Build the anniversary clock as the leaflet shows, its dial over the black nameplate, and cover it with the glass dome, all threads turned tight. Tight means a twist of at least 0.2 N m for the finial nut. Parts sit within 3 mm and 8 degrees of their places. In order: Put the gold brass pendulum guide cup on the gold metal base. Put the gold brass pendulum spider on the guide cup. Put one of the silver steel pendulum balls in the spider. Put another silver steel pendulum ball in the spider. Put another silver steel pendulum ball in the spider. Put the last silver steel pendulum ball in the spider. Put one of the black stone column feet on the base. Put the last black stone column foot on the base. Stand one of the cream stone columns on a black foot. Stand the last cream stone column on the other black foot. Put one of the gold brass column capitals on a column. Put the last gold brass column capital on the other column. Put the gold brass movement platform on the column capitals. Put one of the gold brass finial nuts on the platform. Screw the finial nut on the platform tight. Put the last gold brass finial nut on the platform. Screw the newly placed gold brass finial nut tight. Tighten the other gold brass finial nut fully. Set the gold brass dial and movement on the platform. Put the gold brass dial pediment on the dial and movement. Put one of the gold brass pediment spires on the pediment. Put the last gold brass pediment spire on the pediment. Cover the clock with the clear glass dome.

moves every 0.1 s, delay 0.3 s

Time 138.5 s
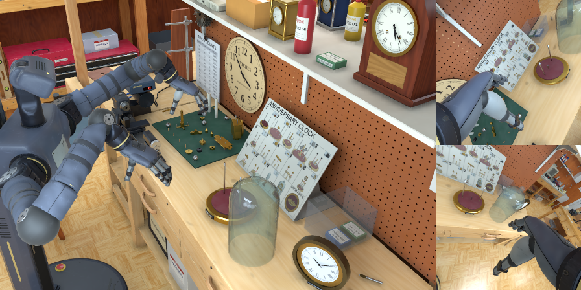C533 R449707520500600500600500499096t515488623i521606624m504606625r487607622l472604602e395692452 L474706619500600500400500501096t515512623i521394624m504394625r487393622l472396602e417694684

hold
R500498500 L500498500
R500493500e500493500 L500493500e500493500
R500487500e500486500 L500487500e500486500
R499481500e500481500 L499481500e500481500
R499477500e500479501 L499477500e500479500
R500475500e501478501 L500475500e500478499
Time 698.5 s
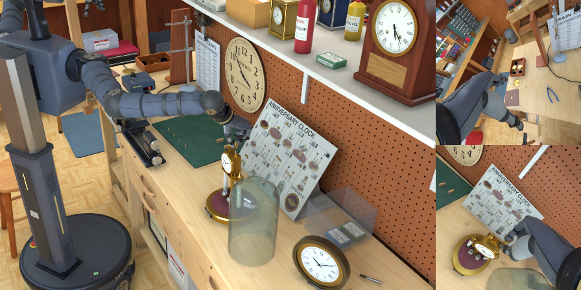C533 R515711570501600501580498560001t516536624i516558625m507545563r490543556l478541551e422675572 L354668798500600500452500412096t515512623i521394624m504394625r487393622l472396602e270656778

R499500500
R500502500
R500503499500501500500
R500502499
R500502500
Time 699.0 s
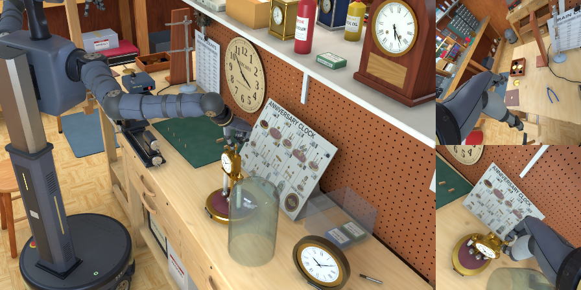C533 R515712570501600501580498560001t516536624i516558625m507545563r490543556l478541551e422675572 L354668798500600500452500412096t515512623i521394624m504394625r487393622l472396602e270656778

R500503500
R500503500
R499503500
hold
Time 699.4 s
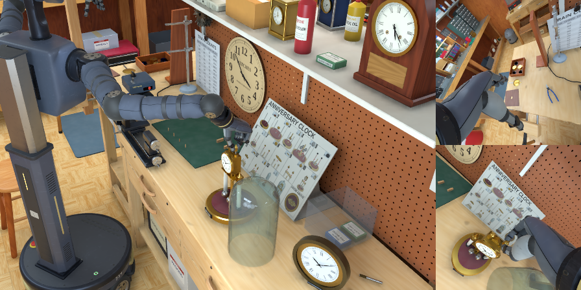C533 R515713570501600501580498559001t516536624i516558625m507545563r490543556l478541551e422676572 L354668798500600500452500412096t515512623i521394624m504394625r487393622l472396602e270656778

hold
R500500500
hold
hold
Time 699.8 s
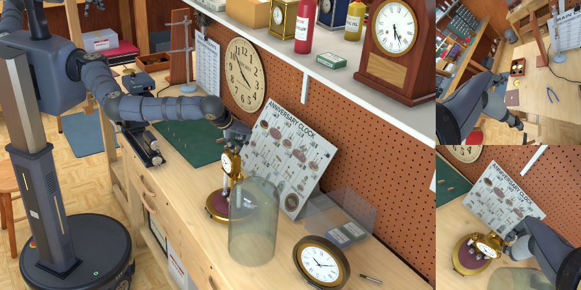C533 R515714570501600501580498559001t516536624i516559625m507545563r490543556l478541551e422676572 L354668798500600500452500412096t515512623i521394624m504394625r487393622l472396602e270656778

R500503500
R500506500t500509497
R500505500
hold
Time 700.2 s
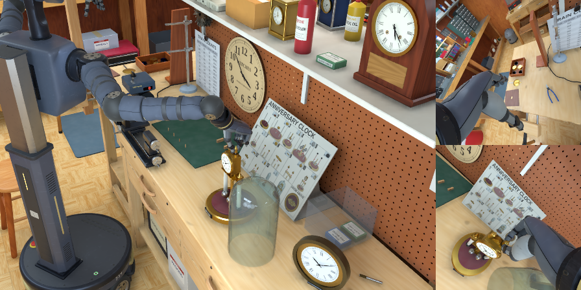C533 R515714570501600501580498559001t516536624i516559625m507545563r490543556l478541551e422676572 L354668798500600500452500412096t515512623i521394624m504394625r487393622l472396602e270656778

hold
hold
Rt500505499i501494498
Rt501500500i500499500
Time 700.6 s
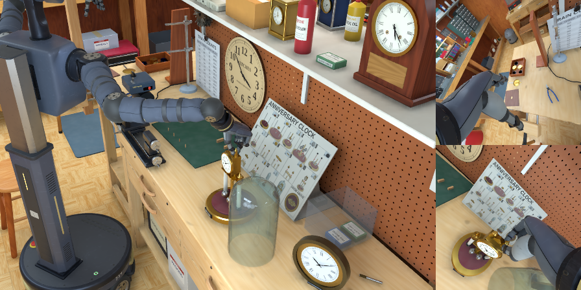C533 R515716570501600501580498559001t515535624i516558625m507545563r490543556l478541551e422677572 L355668798500600500452500412096t515512623i521394624m504394625r487393622l472396602e270656778

Rt500499500i500502500
Rt500498500i499503500
Rt500497500i500504500
Rt500495500i499505500m500500502r500499502l500499501
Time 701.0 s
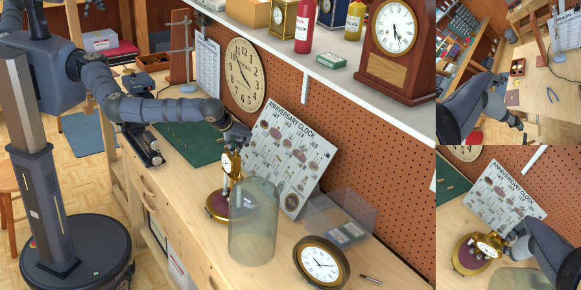C533 R515716570501600501580498559003t515534624i516559626m507545563r490543556l478541551e422677572 L354668798500600500452500412096t515512623i521394624m504394625r487393622l472396602e270656778

Rt500496500m500497504r500496503l500498505
Rm500499507r500499505l500499504
Ri500501500m500500504r500499503
Rm500500503r500501505l501499504
